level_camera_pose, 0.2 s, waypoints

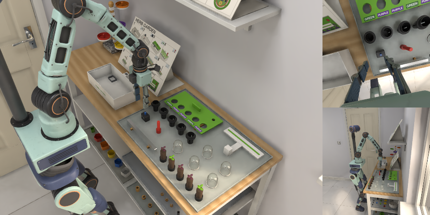R -96 941 1096, -1 100 0, 59 1 -81, 58. Base. Camera 1058, 0 67 74, 100 0 0
R476735524499600500559501419058 B500500500

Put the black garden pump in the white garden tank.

R479741520499600500559500419058
